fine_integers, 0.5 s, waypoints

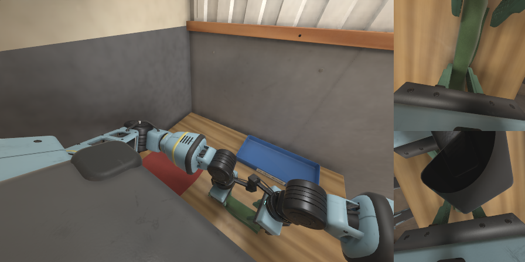R 375 -22 69, 5 23 -97, 100 0 5, 43. L 378 76 28, 5 -20 -98, -100 0 -5, 32. Base. Camera 153 49 568, 58 44 -69, 60 -80 0
37513,-2234,6909,-21203,-21218,-2969,4260,37762,7641,2799,21310,-21429,2680,3243,0,0,0

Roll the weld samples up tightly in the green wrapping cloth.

40588,450,6074,-19166,-18176,3375,4260,37979,7764,2823,22546,-23775,8771,2254,-4,-12,0
